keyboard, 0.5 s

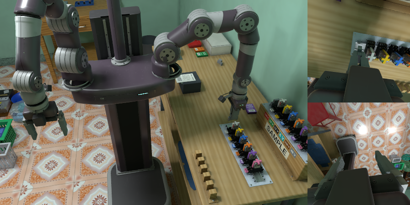R -386 661 625, 0 100 0, -99 0 -16, 94. L 365 899 940, 0 100 0, 15 0 -99, 11. Base. Camera 985, -2 65 76, 100 3 0

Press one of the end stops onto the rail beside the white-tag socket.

R> d1 L> d1 f22 s1 q1 x11
